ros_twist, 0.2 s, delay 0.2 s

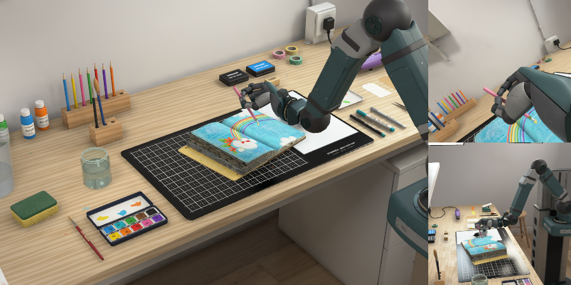R 191 -597 893, 69 -67 -26, -66 -74 13, 0, tips 18 37 106, 19 53 108, 6 45 63. Camera 1158 752 1832, -46 -70 -55, -83 56 -2

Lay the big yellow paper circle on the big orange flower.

twist: {linear: {x: 0.108, y: 0.053, z: 0.033}, angular: {x: -0.28, y: -0.62, z: 0.22}}
gripper: {position: 0.000}
thumb: {thumb_x: 0.000, thumb_y: 0.000, thumb_z: 0.000}
index: {index_x: 0.000, index_y: 0.000, index_z: 0.000}
middle: {middle_x: 0.000, middle_y: 0.000, middle_z: 0.000}
